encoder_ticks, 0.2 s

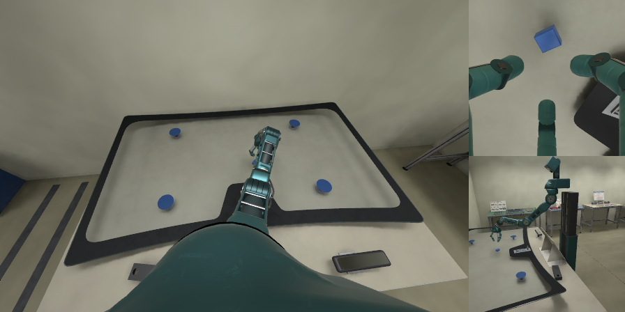R joints 25 42 60 15 -59 165, 639 -215 168, 9 6 -99, -98 19 -8, 50, tips 0 -33 152, 29 17 153, -29 17 152. Torso joints 792. Base. Camera 104 -9 860, 60 -7 -79, -12 -99 0
2330,2521,2727,2223,1377,3922,50,0,-33,152,29,17,153,-29,17,152,792,0,0,2048

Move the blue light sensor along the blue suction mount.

2330,2520,2742,2221,1365,3926,50,0,-33,152,29,17,153,-29,17,152,767,0,0,2048
